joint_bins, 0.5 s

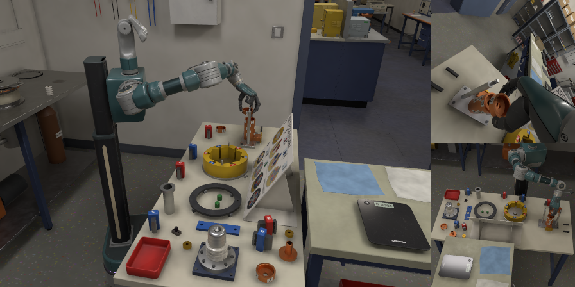R joints 110 10 -109 82 74 -88 88, 615 21 976, -7 -17 -98, 94 -35 -1, 51, tips 15 13 124, 24 79 126, 6 79 126, -10 42 56, -22 42 51. Torso joints 621. Base. Camera 220 -1532 1601, 13 88 -46, 99 -14 0

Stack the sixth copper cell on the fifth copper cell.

125 128 127 121 126 131 122 97 128 128 128 128 128 128 128 128 128 128 128 128 128 128 128 128 128 128 128
